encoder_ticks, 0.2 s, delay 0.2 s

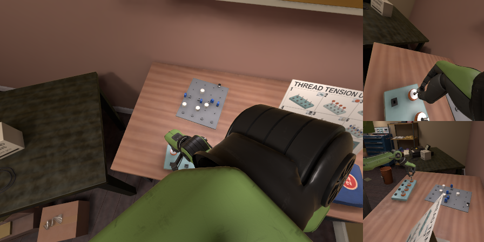R joints -32 3 128 -59 5, 305 -170 92, 0 0 -100, 100 -3 0, 4, tips 15 34 124, 16 61 125, 7 45 63, -10 43 55. Torso joints 849. Base. Head -40 62. Camera 99 -42 785, 36 -30 -88, -64 -77 0
1682,2087,3502,1380,2102,4,15,34,124,16,61,125,7,45,63,-10,43,55,849,0,0,2048,1593,2753

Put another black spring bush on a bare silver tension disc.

1683,2087,3487,1394,2103,0,16,44,121,18,51,122,7,45,63,-10,43,55,849,0,0,2048,1594,2753
